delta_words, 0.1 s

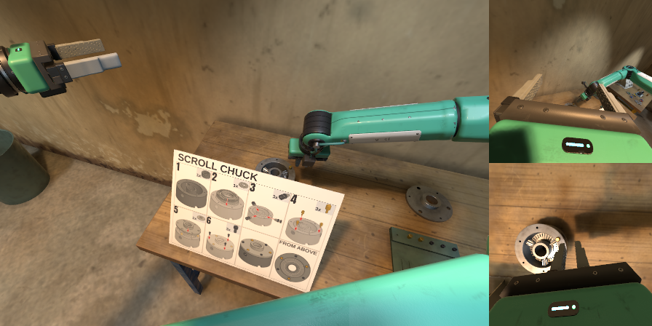R 189 574 484, 5 96 29, 100 -2 -9, 19. L -247 183 405, 80 7 60, 60 -14 -79, 110. Base. Camera 691, 0 76 64, 100 0 0

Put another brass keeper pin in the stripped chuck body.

R right 40 up 15 near 30 cw 7 tipright 2 L right 0 tipaway 0 B500500500
